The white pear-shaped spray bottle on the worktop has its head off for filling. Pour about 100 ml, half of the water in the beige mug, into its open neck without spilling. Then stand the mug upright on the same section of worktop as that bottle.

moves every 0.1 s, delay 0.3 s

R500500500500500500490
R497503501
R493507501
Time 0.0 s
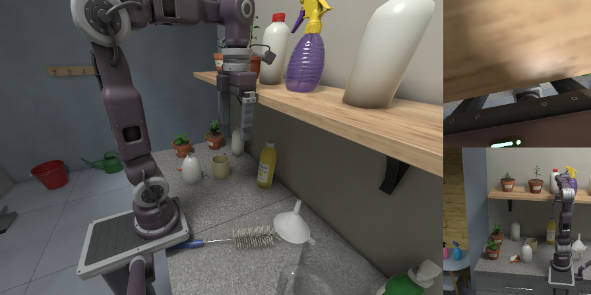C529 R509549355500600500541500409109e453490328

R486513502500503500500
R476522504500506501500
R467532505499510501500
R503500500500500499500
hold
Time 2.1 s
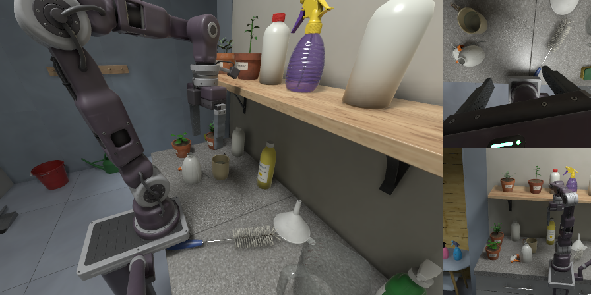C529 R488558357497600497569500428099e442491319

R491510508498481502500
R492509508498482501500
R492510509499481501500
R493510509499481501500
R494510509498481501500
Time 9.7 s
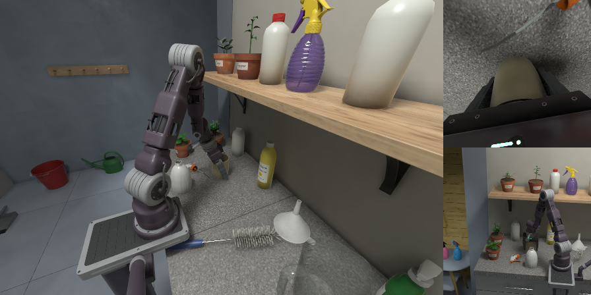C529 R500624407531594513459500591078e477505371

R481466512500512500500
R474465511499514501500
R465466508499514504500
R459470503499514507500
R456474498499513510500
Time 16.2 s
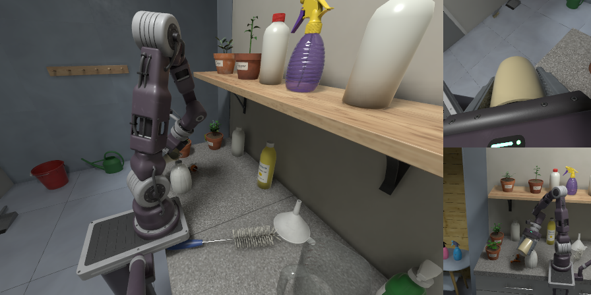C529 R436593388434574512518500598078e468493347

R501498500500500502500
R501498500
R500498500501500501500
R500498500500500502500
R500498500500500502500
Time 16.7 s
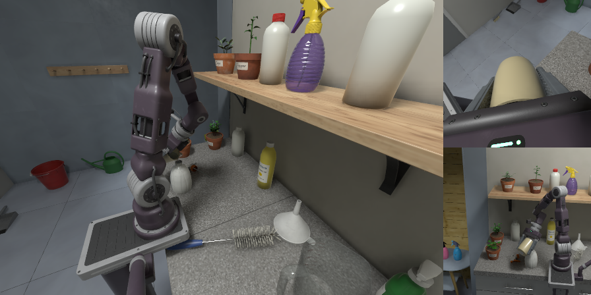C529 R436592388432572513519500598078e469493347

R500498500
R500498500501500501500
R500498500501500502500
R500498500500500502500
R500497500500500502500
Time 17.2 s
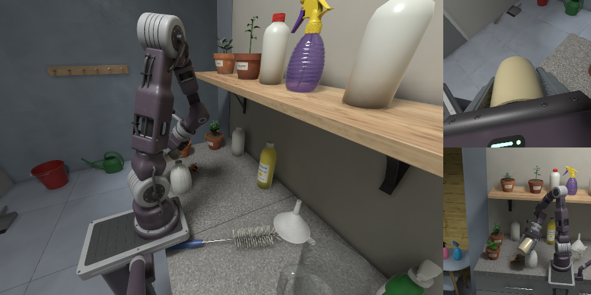C529 R436592388431571513519500598078e471493347

hold
R500498500501500501500
R500498499501500502500
R500498499500500502500
R501498500500500502500
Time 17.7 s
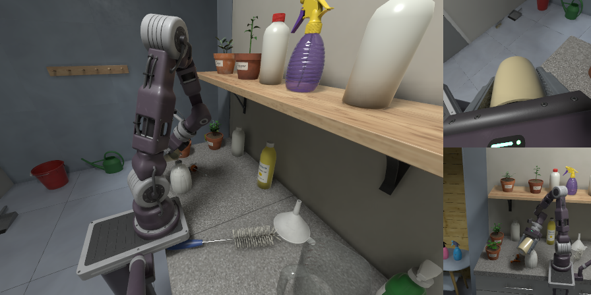C529 R436591388428568514519500598078e472494348

R501498500
R500497500500500502500
R500498500500500501500
R501502500500500496500
R502507500499500490500
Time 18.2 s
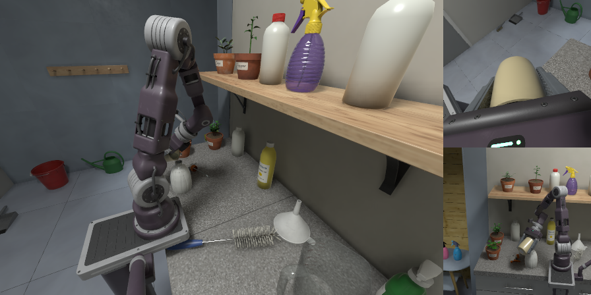C529 R436590388426566514519500598078e474494348

R503511499497500485500
R504511499496500482500
R505509499497500482500
R504506500498500485500
R502502500499500491500
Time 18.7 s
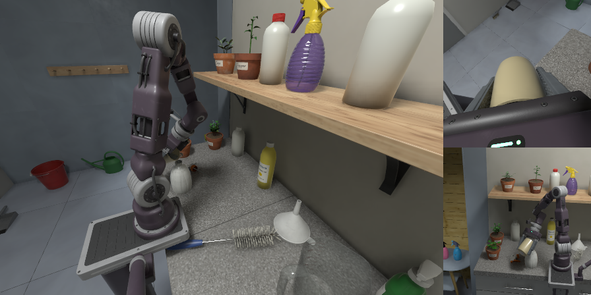C529 R437594388437576512519500598078e469493346

hold
hold
hold
hold
hold
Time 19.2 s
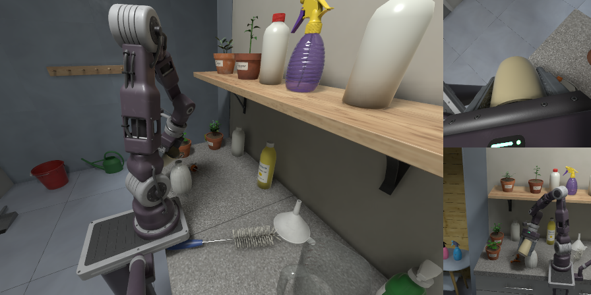C529 R438596388451587510519500598078e461491343

hold
hold
hold
hold
hold
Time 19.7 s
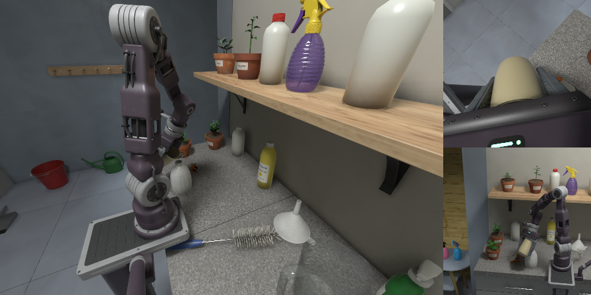C529 R438596388451587509519500598078e461491343

hold
hold
hold
hold
hold
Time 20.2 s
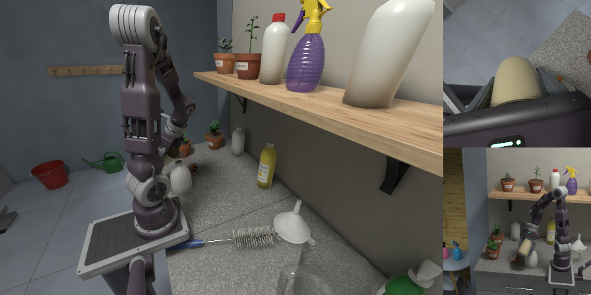C529 R438596388451587509519500598078e461491343

hold
hold
hold
hold
hold
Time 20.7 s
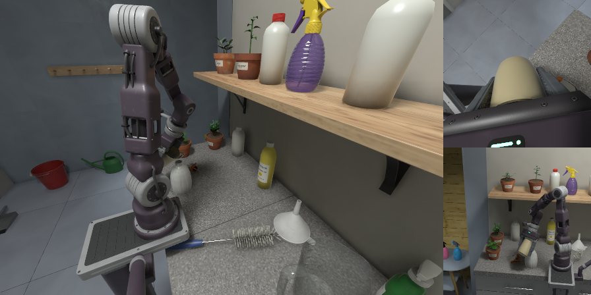C529 R438596388451587509519500598078e461491343

hold
R502498503500500499500
R505495508499500498500
R509492514499500496500
R513490520499499494500
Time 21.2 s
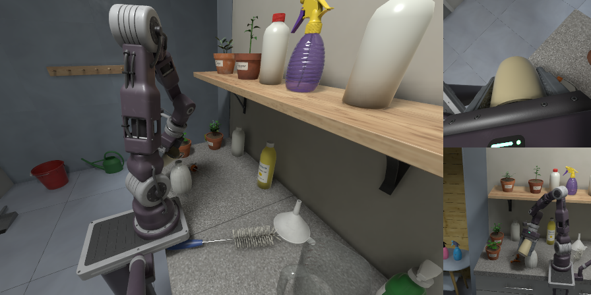C529 R438596388451587509519500598078e461491343

R518491525499498490500
R523493528498497486500
R528497530498496483500
R531501531499495482500
R533507531499495482500
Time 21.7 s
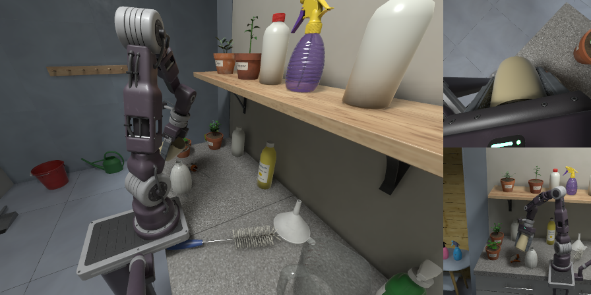C529 R445592397462592506516501599078e461492345

R536511530499495482500
R538516529499495482500
R539519527500495482500
R538522525501495482500
R537523523501494482500e493515529
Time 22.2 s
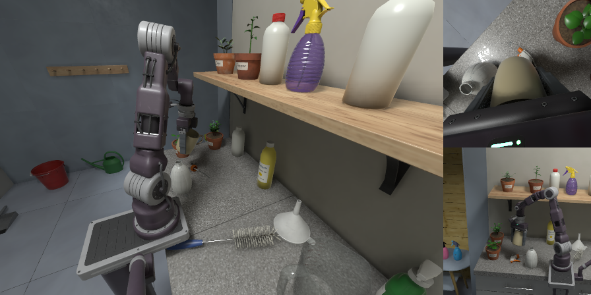C529 R462595413492600499508501600078e464496358

R535525521500494482500
R532525518500494483500
R526525515501495487500e499516523
R520526513501495490500e505517521
R513526510501496494500e509516518
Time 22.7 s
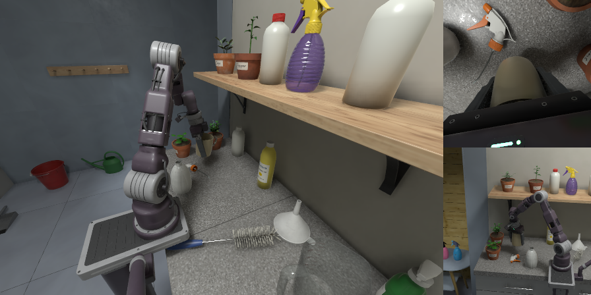C529 R481608425523597499499501600078e463504374

R507524506
R503520503
R501516501
R500511500
R500507500
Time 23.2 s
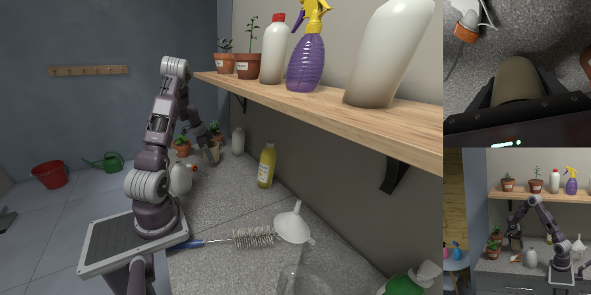C529 R489621431535594502493501600078e465512385

hold
hold
R500501500500500500521
hold
hold
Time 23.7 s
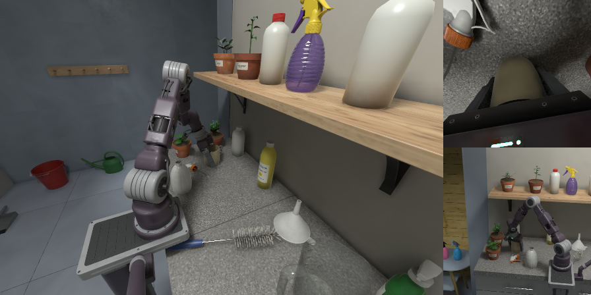C529 R489626431535594502493500600078e465515388

hold
hold
hold
R499499500
R498496499
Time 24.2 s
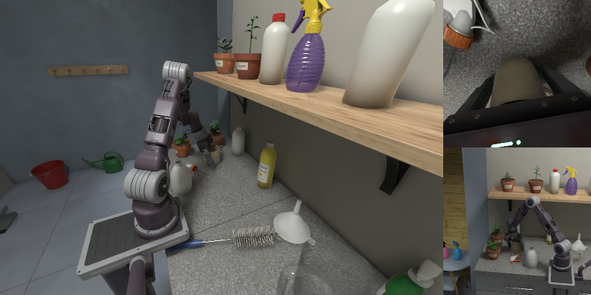C529 R489626431535594502493500600099e465516388

R497491499
R494483499
R491475500
R488468500
R487463499
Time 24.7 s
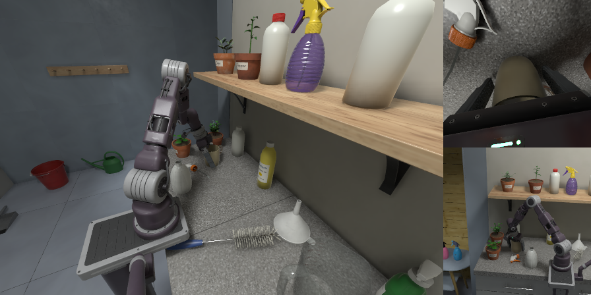C529 R488623431535594502493500600099e465514387

R485460498
R485459499
R486462499
R488467499
R492476499
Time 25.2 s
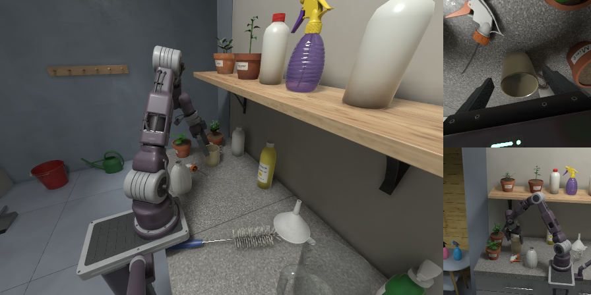C529 R481605430535594503493500600099e462507378

R495484500
R497493500
hold
hold
hold
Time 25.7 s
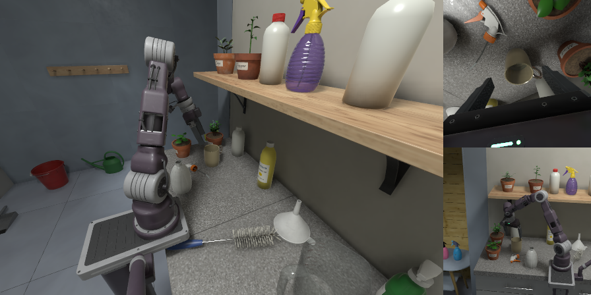C529 R476592430535594502493500600099e460502372

hold
hold
hold
hold
hold
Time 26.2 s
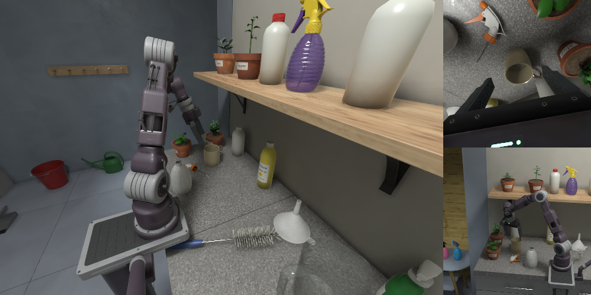C529 R476591430535594502493500600099e460502372

hold
hold
hold
hold
hold
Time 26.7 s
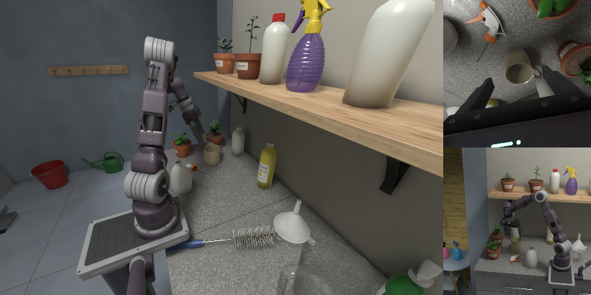C529 R476591430535594502493500600099e460502372

hold
hold
hold
hold
hold
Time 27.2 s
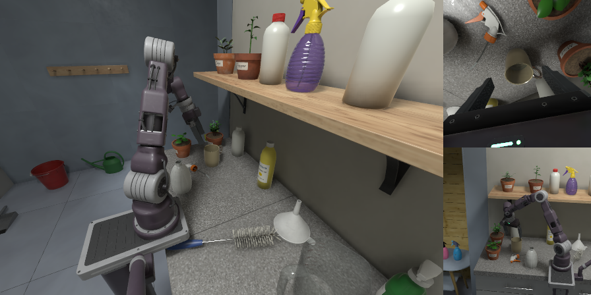C529 R476591430535594502493500600099e460502372

done
